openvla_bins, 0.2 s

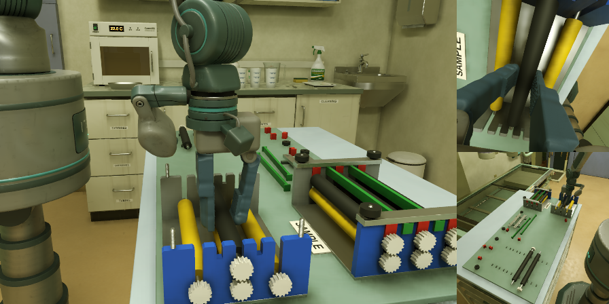R -21 94 502, -1 96 28, -98 5 -18, 24. Base. Camera 296, 1 -96 -28

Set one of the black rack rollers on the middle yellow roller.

128 130 129 128 128 128 0 128 128 128
